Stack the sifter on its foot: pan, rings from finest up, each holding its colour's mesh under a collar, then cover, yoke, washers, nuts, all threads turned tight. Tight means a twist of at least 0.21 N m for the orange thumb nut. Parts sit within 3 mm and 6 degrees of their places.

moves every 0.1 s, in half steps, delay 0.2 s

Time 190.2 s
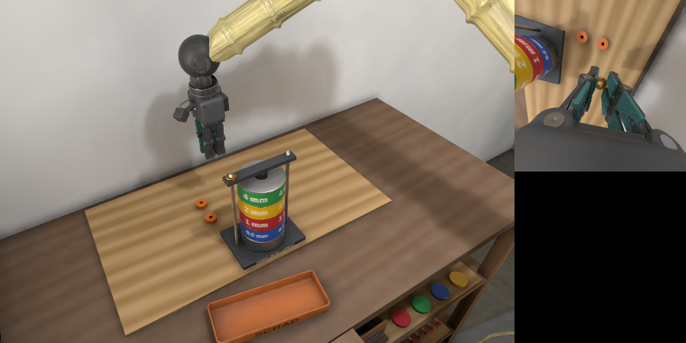C541 R468644439502600499450502586017e574532453

R435572539
R440574536e444568485
R446578531
R463574517501500504500
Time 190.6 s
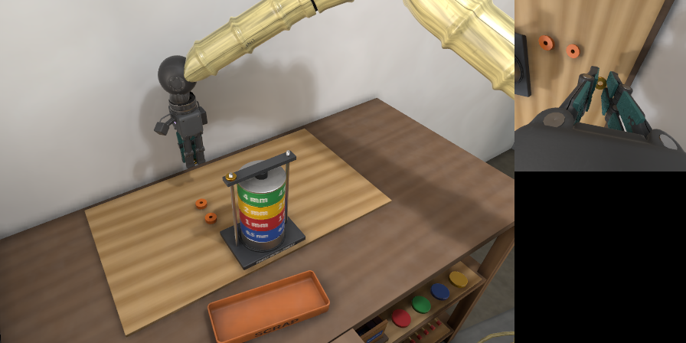C541 R453659448502600499450502586017e560547452

R481564508498500508500
R494542502498500511500
R499528498495500511500
R501516497
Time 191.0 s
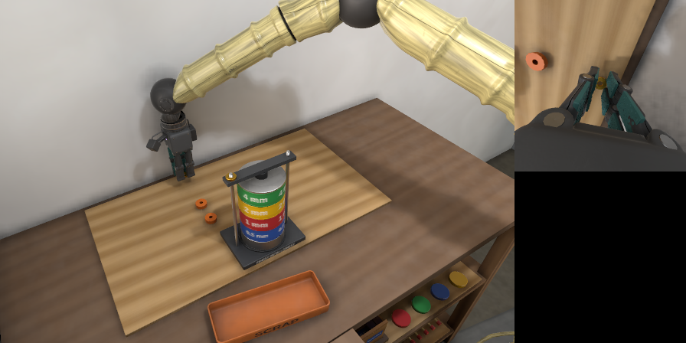C541 R445675453500600499450501586017e552561450

R502510499
R501504497
hold
hold
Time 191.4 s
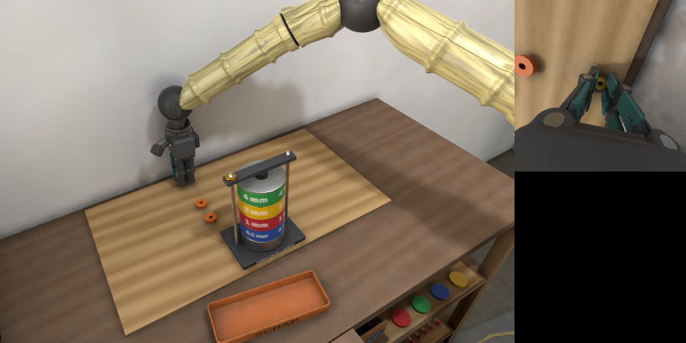C541 R445680453496600496450501586017e553563453

hold
R500500500500500500523
hold
hold
